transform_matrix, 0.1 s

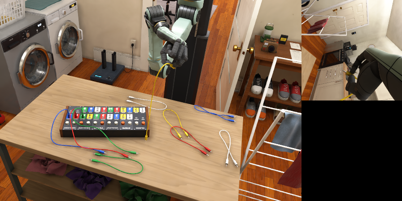R 725 52 452, 68 7 -73, 28 90 34, 0, tips 23 43 129, 26 66 131, 8 54 76, -14 52 68. Base. Camera 1662 220 993, -77 -20 -60, -30 95 6
matrix: -0.679 0.277 0.680 0.725 0.434 0.898 0.068 0.052 -0.592 0.341 -0.730 0.452; gripper: 0.000; thumb: 0.023 0.043 0.129; index: 0.026 0.066 0.131; middle: 0.008 0.054 0.076; ring: -0.014 0.052 0.068
base: 0.000 0.000 0.000

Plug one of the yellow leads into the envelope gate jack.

matrix: -0.701 0.259 0.664 0.726 0.406 0.911 0.074 0.043 -0.586 0.321 -0.744 0.406; gripper: 0.001; thumb: 0.026 0.055 0.123; index: 0.027 0.055 0.124; middle: 0.008 0.054 0.075; ring: -0.014 0.052 0.067
